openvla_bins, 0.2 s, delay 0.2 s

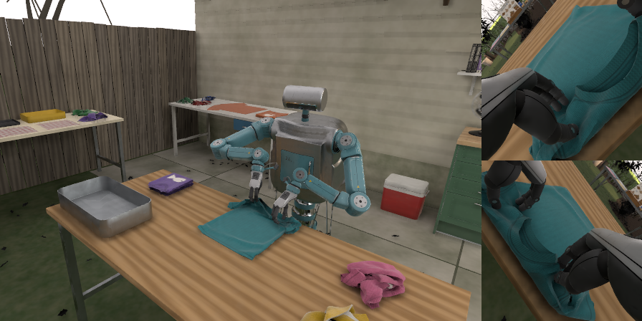R 76 193 1562, 0 92 39, -37 36 -86, 0, tips 12 46 121, 22 52 124, 2 55 125. L 183 272 1455, -2 94 34, 74 -22 64, 35, tips 15 -22 124, 21 -72 126, 4 -72 125. Base. Camera 1576, 2 -94 -34

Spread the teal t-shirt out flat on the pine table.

128 128 128 128 128 128 0 128 128 128 128 128 128 128 128 128 128 128 128 128 128 128 86 129 125 128 127 131 127 128 128 128 128 128 128
